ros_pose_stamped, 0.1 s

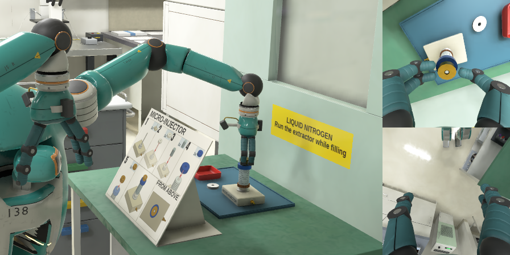R 354 -114 325, 0 0 -100, 0 100 0, 126, tips 0 -75 146, 12 74 147, -12 74 147. L 284 679 124, -1 0 -100, -60 80 1, 39, tips 0 30 130, 12 -26 131, -12 -25 131. Base. Camera 1189 -831 696, -57 78 -26, 80 60 3
right_pose: {position: {x: 0.3540, y: -0.1143, z: 0.3255}, orientation: {x: -0.001, y: 1.000, z: 0.000, w: 0.002}}
right_gripper: {position: 0.1261}
right_thumb: {thumb_x: 0.0000, thumb_y: -0.0749, thumb_z: 0.1456}
right_index: {index_x: 0.0115, index_y: 0.0736, index_z: 0.1467}
right_middle: {middle_x: -0.0115, middle_y: 0.0736, middle_z: 0.1467}
left_pose: {position: {x: 0.2842, y: 0.6790, z: 0.1245}, orientation: {x: 0.318, y: -0.948, z: -0.002, w: 0.004}}
left_gripper: {position: 0.0387}
left_thumb: {thumb_x: 0.0000, thumb_y: 0.0302, thumb_z: 0.1297}
left_index: {index_x: 0.0115, index_y: -0.0259, index_z: 0.1307}
left_middle: {middle_x: -0.0115, middle_y: -0.0253, middle_z: 0.1311}
base: {forward: 0.0000, left: 0.0000, turn_left: 0.000}

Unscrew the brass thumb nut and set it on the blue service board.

left_pose: {position: {x: 0.2842, y: 0.6790, z: 0.1245}, orientation: {x: 0.075, y: -0.997, z: 0.001, w: 0.002}}
left_gripper: {position: 0.0363}
left_thumb: {thumb_x: 0.0000, thumb_y: 0.0271, thumb_z: 0.1299}
left_index: {index_x: 0.0115, index_y: -0.0261, index_z: 0.1304}
left_middle: {middle_x: -0.0115, middle_y: -0.0260, middle_z: 0.1310}
base: {forward: 0.0000, left: -0.0001, turn_left: 0.000}
